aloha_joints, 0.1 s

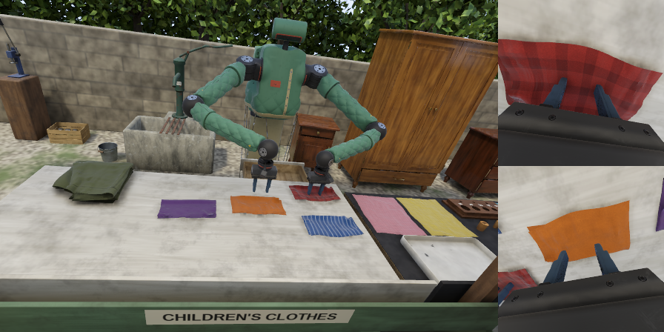R joints 70 36 -81 85 73 -86 49, 870 -182 902, 0 -1 -100, 0 -100 1, 51. L joints 60 39 -81 99 65 -84 62, 747 146 814, 0 0 -100, 3 -100 0, 52. Torso joints 763. Base. Camera 1838 -406 1565, -86 14 -48, 9 99 12
[1.052, 0.683, -1.412, 1.733, 1.139, -1.458, 1.074, 0.47, 1.222, 0.628, -1.406, 1.492, 1.279, -1.502, 0.849, 0.46, 0.763, 0.000, 0.000, 0.000]

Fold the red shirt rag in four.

[1.050, 0.682, -1.414, 1.729, 1.139, -1.455, 1.072, 0.47, 1.222, 0.627, -1.406, 1.490, 1.280, -1.502, 0.848, 0.46, 0.763, 0.000, 0.000, 0.000]
